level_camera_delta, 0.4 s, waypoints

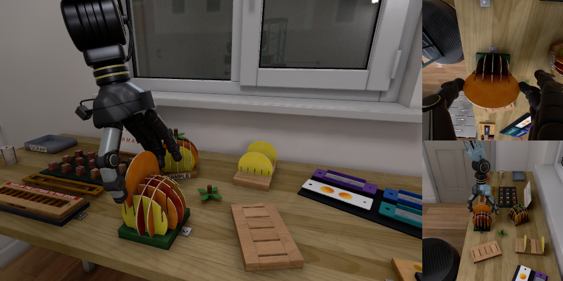R -137 220 420, 21 97 -8, 30 1 95, 114, tips 0 -72 176, 30 95 176, 0 66 178, -30 94 177. Camera 344, 0 34 94, 100 0 0

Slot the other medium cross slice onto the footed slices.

R500511500500500500485t500518501i500500500m500474500r500500500
